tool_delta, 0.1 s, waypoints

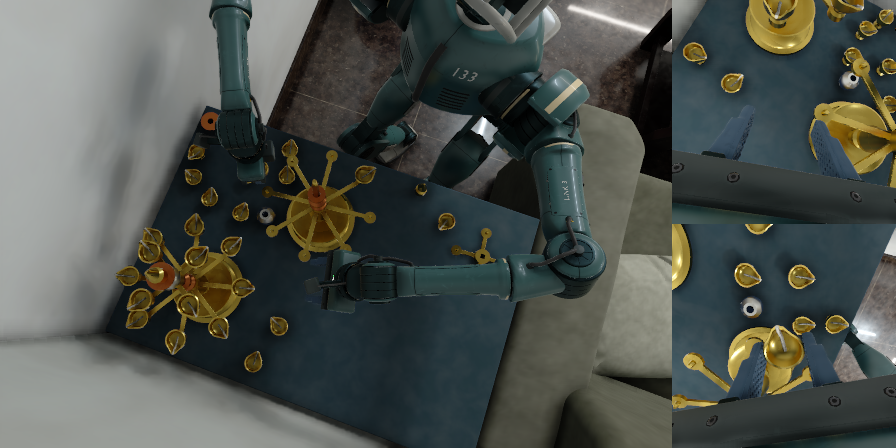R -166 929 308, 0 100 0, -10 0 99, 40. L -46 932 71, -55 83 7, 12 -1 99, 63. Base. Camera 1120, 0 98 20, 100 0 0

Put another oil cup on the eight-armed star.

R494429466501501472490 L509440565523485461500 B500500500
